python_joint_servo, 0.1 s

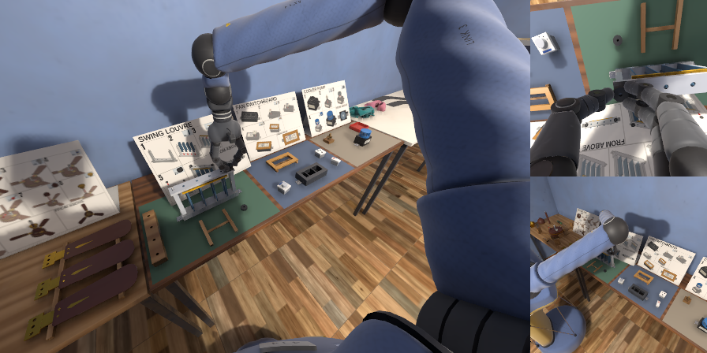R joints 122 21 -114 108 -70 25 74, 706 -13 173, 0 0 -100, -21 98 1, 15, tips 0 -19 176, 15 18 179, -15 18 178. Torso joints 565. Base. Camera 139 -22 588, 73 -17 -66, -23 -97 0
arm.servo_j([2.132, 0.358, -1.984, 1.882, -1.215, 0.435, 1.286])
arm.gripper.move(0.015)
arm.move_thumb(0.000, -0.019, 0.176)
arm.move_index(0.015, 0.018, 0.179)
arm.move_middle(-0.015, 0.018, 0.178)
torso.move(0.565)
base.move(0.000, 0.000, 0.000)

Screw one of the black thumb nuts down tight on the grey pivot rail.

arm.servo_j([2.105, 0.366, -1.947, 1.881, -1.258, 0.420, 1.706])
arm.gripper.move(0.000)
arm.move_thumb(0.000, -0.010, 0.173)
arm.move_index(0.015, 0.010, 0.175)
arm.move_middle(-0.015, 0.010, 0.175)
torso.move(0.567)
